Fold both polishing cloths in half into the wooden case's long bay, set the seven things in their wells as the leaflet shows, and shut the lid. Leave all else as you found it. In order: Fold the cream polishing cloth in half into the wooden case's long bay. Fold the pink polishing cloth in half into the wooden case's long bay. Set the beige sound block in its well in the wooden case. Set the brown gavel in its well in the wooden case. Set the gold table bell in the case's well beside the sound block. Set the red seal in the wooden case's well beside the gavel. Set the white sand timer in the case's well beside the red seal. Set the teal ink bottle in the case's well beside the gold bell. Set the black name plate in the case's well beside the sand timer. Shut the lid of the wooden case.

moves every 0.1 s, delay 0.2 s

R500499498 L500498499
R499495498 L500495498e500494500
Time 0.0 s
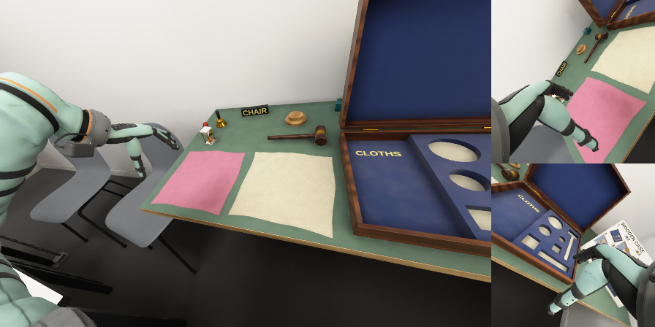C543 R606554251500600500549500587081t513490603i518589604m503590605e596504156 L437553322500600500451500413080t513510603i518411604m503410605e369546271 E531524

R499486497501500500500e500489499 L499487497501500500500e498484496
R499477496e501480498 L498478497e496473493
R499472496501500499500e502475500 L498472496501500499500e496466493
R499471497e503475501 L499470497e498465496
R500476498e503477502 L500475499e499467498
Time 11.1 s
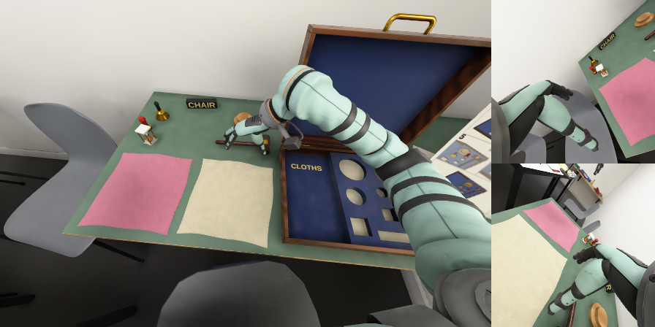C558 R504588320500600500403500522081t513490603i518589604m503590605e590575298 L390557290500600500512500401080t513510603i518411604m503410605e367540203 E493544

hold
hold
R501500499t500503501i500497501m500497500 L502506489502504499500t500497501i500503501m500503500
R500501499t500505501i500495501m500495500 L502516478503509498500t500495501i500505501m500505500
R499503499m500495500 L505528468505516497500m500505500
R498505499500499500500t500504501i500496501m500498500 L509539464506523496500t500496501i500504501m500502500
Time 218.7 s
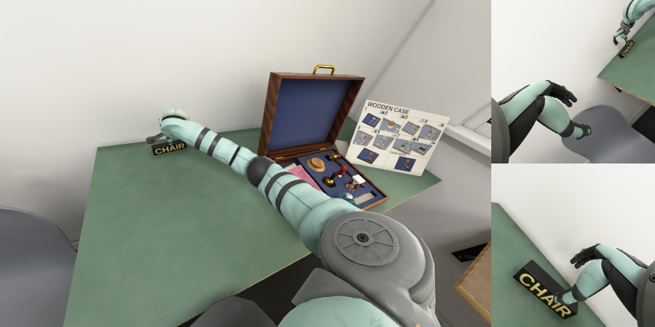C545 R439608385485596525450471582061t512502605i518576606m504575606e526585328 L387561254491597525532526409048t512492605i518430605m503430605e388577172 E459535

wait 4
R502506497t501504500i500496500m500495500
R503514495501499501500t501509500
R503517496t500504500i500496500m500495500
R502517498t500503500i500496500m500496500
R501513499t500499500i500499500m500499500
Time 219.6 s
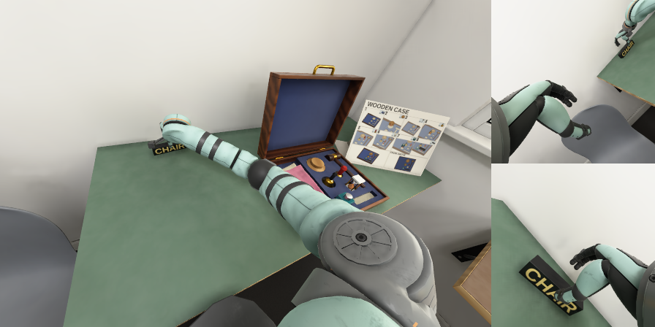C545 R439614384484595525450470581051t513508605i518572606m504571606e528587327 L387561254491597525532526409048t512492605i518430605m503430605e388577172 E459535

R502508499t500506500i500496500m500498500
R501503499t500501500i500498500
Rt500504500i500497500m500497500
Rt500500499i500499500m500500499
hold
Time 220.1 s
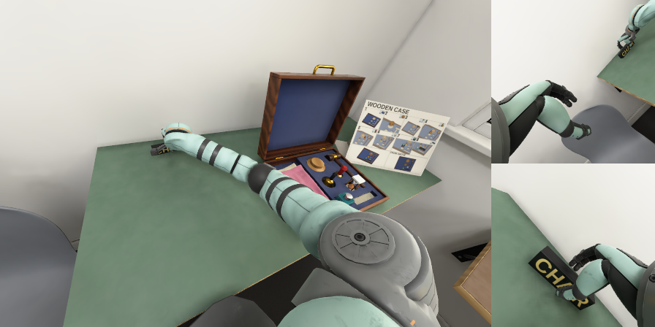C545 R439618384484595526450470581043t513511605i518568606m504567606e528589326 L387561254491596525532526409048t512492605i518430605m503430605e387577172 E459535

Rt500502500i500497500m500497500
Rt500507500i500491499m500491500
Rt500512500i500488499m500489500
Rt500511500i500488500m500488500
Rt500509500i500496500m500495500
Rt500499500i500501500m499500500
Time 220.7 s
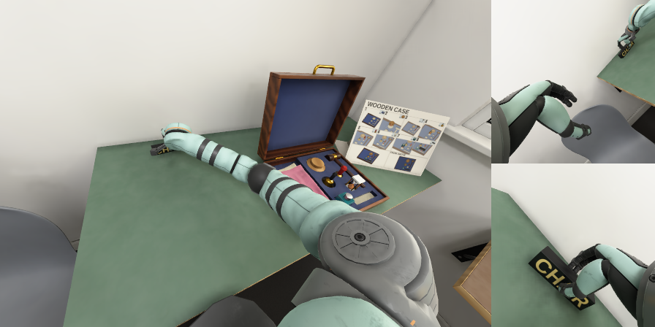C545 R439618384484595525450470581023t513521604i518556605m504557605e528589326 L387561254491597525532526409048t512492605i518430605m503430605e388577172 E459535

Rt501508497i500495498m500498498
Rt502518494i499487496m500494497
Rt502525491i499483495m500491497
hold
Rt502524491i500483494m500491497
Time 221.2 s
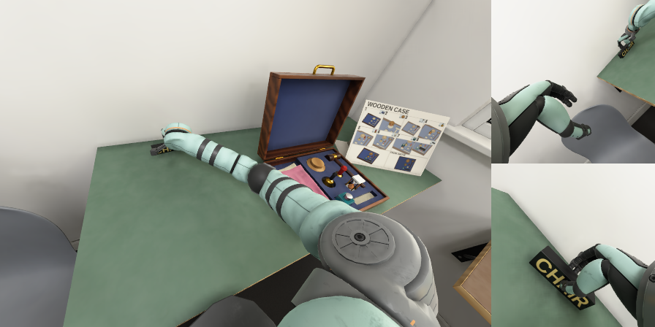C545 R439618384484595525450470581020t513523604i517555605m503555605e528589326 L387561254491597525532526409048t512492605i518430605m503430605e388577172 E459535

hold
hold
R502489499m501491497
R503478499
R508468498499499500500e506489508
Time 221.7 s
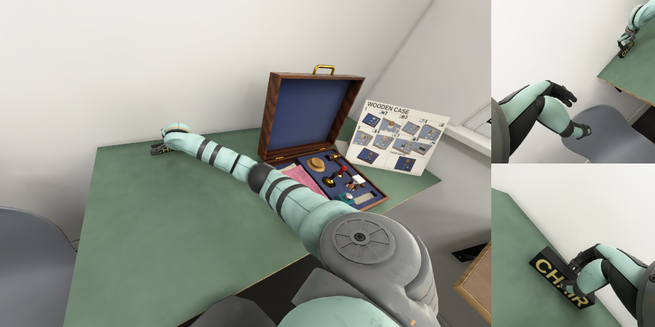C545 R440617383484595525450470581019t513523604i519554605m503555605e528589326 L387561254491597525532526409048t512492605i518430605m503430605e388577172 E459535

R516463496499498500500e514488511
R533461491499496500500
R549463487498494500500
R559469485497493500500
R564476484497494500500
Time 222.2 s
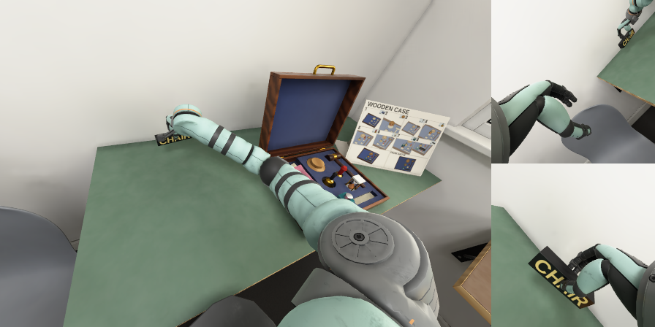C545 R453598380483596523445471578019t513523604i519554605m504555605e542585331 L387561254491596525532526409048t512492605i518430605m503430605e388577172 E459535

R565482482497494499500
R565486481497495499500
R566489481498496499500
R566492480
R565494479499499500500
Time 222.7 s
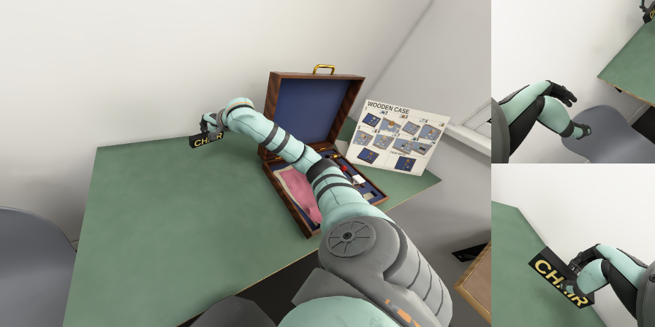C545 R487590370481597517437474574019t513523604i519554605m504555605e578578327 L387561254491596525532526409048t512492605i518430605m503430605e387577172 E459535

R564496478e558487461
R559498479499501499500e547500458
R555500482500503499500
R554501483500503499500
R554501483500504500500
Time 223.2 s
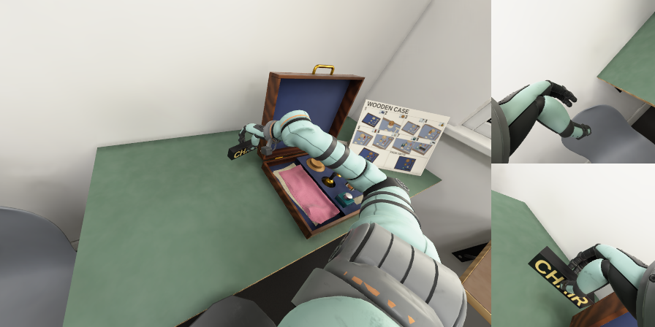C545 R520589360481597517438474574019t513523604i519554605m504555605e607575306 L387561254491596525532526409048t512492605i518430605m503430605e387578172 E459535

R559501483501505500500e523518444
R565502483501505500500t503525490e519518438
R567502483501506499500e514513438
R567501484501506499500e509508442
R568500486501506499500
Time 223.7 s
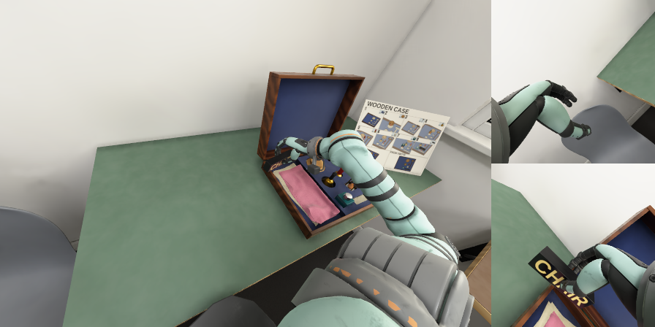C545 R552590351482596521444473578019t513523604i519554605m504555605e619584274 L387561254491596525532526409048t512492605i518430605m503430605e387578172 E459535

R569500488501506499500
R569499489501506499500e500499461
R569498490501506500500e498500470
R570499492501505500500e498499479
R570500493501505499500e499498486
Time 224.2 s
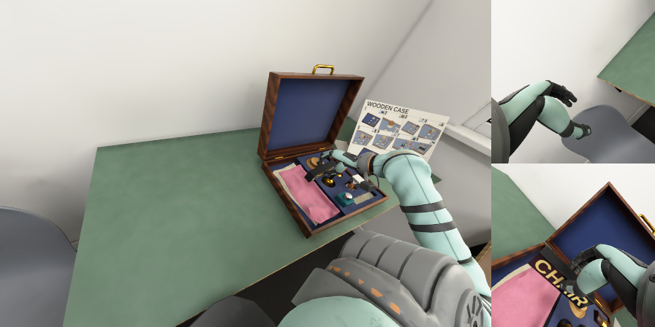C545 R588590345484596524452471583019t513523604i519554605m504555605e619585251 L387561254491597525532526409048t512492605i518430605m503430605e387577172 E459535

R569502493501505499500
R568506494500505499500
R566512495500505499500
R561519496500505499500
R546525497
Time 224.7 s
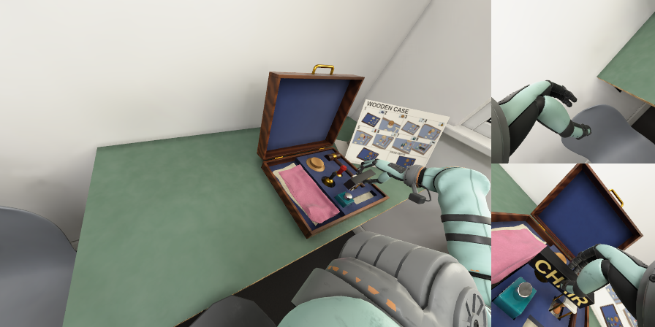C545 R625594342486595526459470586019t513523604i519554605m504555605e619584248 L386561254491596525532526409048t512492605i518430605m503430605e387578173 E459535

R529528497500502499500
R515523498t504525491i498484494
R506515498
R502506498500501500500
Re497505502
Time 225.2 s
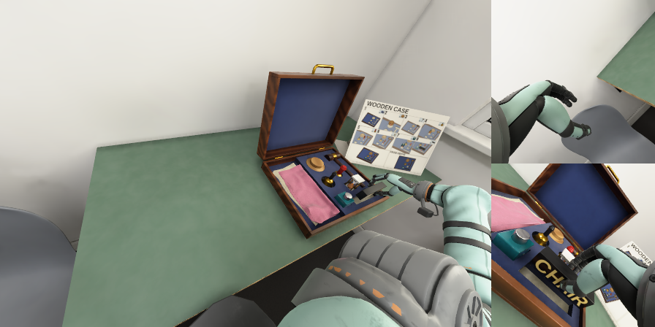C545 R639606341488596527461470587019t514523604i518554605m504554605e618588251 L386561254491597525532526409048t512492605i518430605m503430605e387578172 E459535

hold
hold
R500499499
hold
hold
R500498498
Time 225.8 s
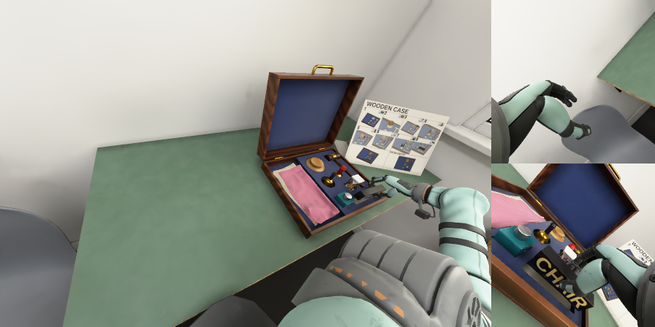C545 R639607341488596527462470588019t514523604i517554605m504554605e617589252 L386561255491597525532526409048t512492605i518430605m503430605e387578173 E459535

Rt501525490m500493497
R500498498
hold
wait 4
R499501499498498498500
R499503499497497497500
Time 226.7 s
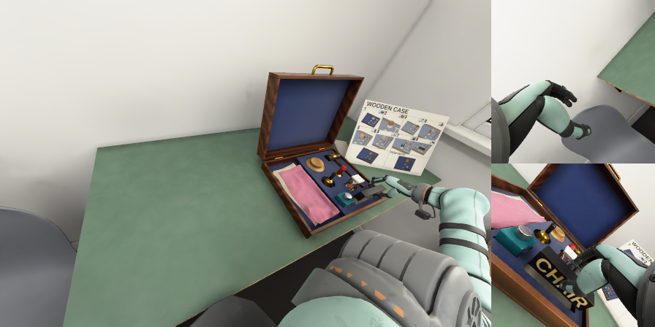C545 R639607341488596527462470588019t514523604i517554605m504554605e617589251 L386561255491597525532526409048t512492605i518430605m503430605e387578173 E459535

R500506500497498498500
R500507500498499499500
R499508499
R500508499
R500506499
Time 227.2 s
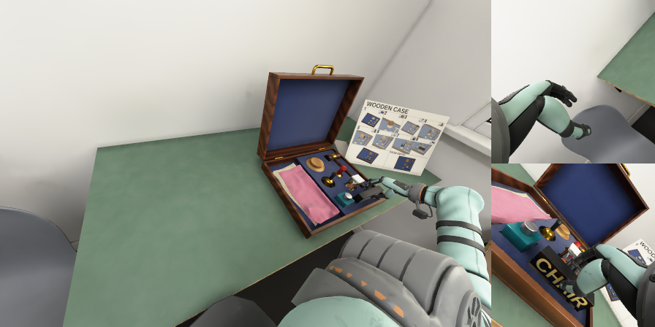C545 R638611341490597522458476587019t514523604i517554605m504554605e617590252 L386561255491597525532526409048t512492605i518430605m503430605e387578173 E459535

R500505499
hold
hold
hold
Rt500519494i500488496m500494498
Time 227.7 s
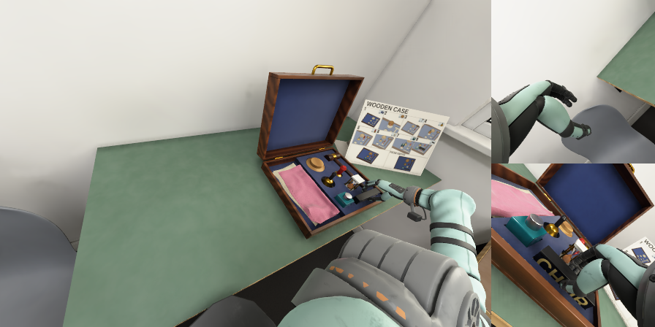C545 R638614341490597522458475587019t514523604i517554605m504554605e616591253 L386561255491597525532526409048t512492605i518430605m503430605e387578173 E459535

Rt500507499i500496499m500498500
R500498499t500499500i500501500m500501500
R501497499t500499500i500501500m500501500
Rt500499500i500502500m500502500
R500496499t500499500i500502500m500502500
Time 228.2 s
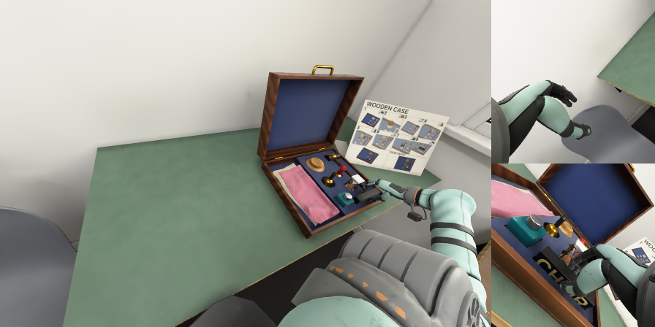C545 R638614341490597522458476587023t513520605i518556605m503556605e616591253 L386561255491597525532526409048t512492605i518430605m503430605e387578173 E459535

R500488498t500496500i500505500m500504500
R501479497t500497500m500504500
R501473497
R499471498
R492476500501499500500
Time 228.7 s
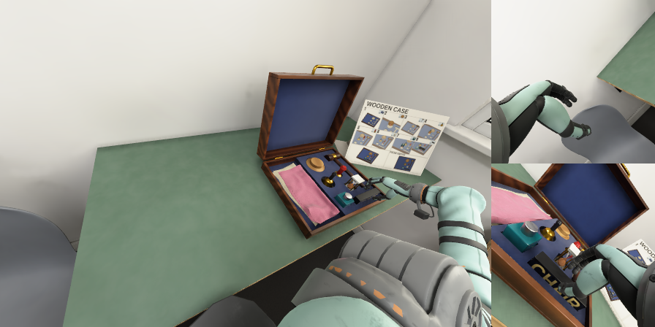C545 R639607340490597522458476587031t513517605i518561605m503560605e619586251 L386561255491597525532526409048t512492605i518430605m503430605e387578173 E459535

R483482503502498501500
R468485509504496502500
R454486513505494503500
R446487516505493503500e494513507
R442489517506493504500
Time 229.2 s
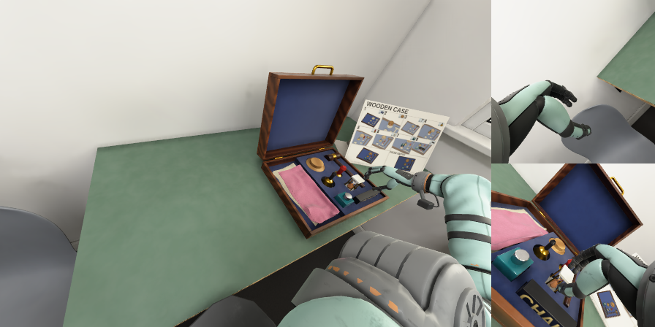C545 R625597344487596526454471584032t513517605i518561605m503561605e619585251 L386561255491597525532526409048t512492605i518430605m503430605e387578173 E459535

R440489517506492504500
R440488517506492504500
R441486517506492505500e494512522
R441485517505492505500e493511527
R441483517505493505500
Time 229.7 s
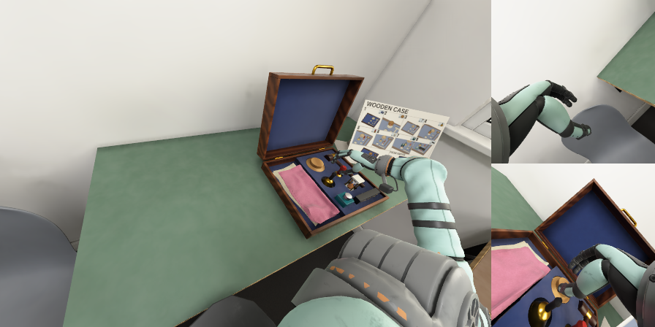C545 R593590354477591533445459573032t513517605i518561605m503561605e616591259 L386561254491597525532526409048t512492605i518430605m503430605e387578172 E459535

R441481516505493505500
R444481515505493505500
R448480514505493505500e491503535
R456482511504494504500e490502533
R465485509503495503500
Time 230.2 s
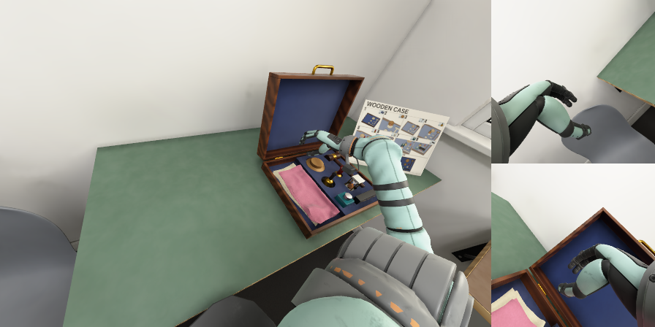C545 R561581363465586537440449562032t513517605i518561605m503561605e613593276 L387561254491597525532526409048t512492605i518430605m503430605e387578172 E459535

R477489506502497502500
R487493503
R494496500501499501500
hold
hold
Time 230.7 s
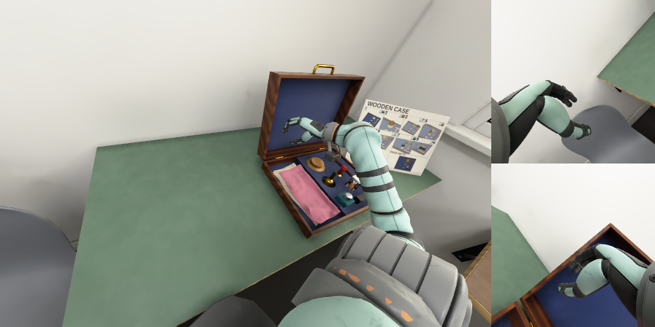C545 R549576366460584538438446557032t513517605i518561605m503561605e611592284 L387561254491597525532526409048t512492605i518430605m503430605e387577172 E459535

hold
hold
B499499496
B498498486
B495496472
B492494459
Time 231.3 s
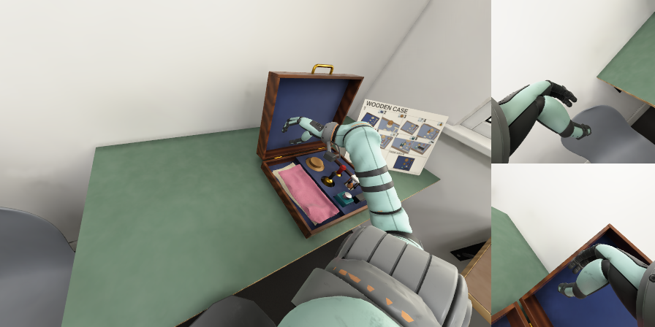C545 R550576366460584538438445557032t513517605i518561605m503561605e611592284 L387561254491597525532526409048t512492605i518430605m503430605e387577172 E459535

B490492447
B489491438
B487490431
B486489428
B487489428
